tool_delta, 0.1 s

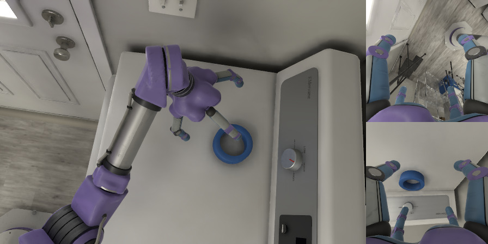R 125 806 304, 47 88 2, 67 -38 63, 178, tips 0 -99 178, 99 0 179, 0 99 179, -99 0 179. L -950 706 403, 0 100 0, 95 0 -32, 195, tips 0 110 179, 110 0 179, 0 -110 179, -110 0 179. Camera 1876, 6 95 32, 100 -6 0

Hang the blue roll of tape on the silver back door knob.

R469497527512510503501t500500500i501500500m500501500r499500500 L500500500
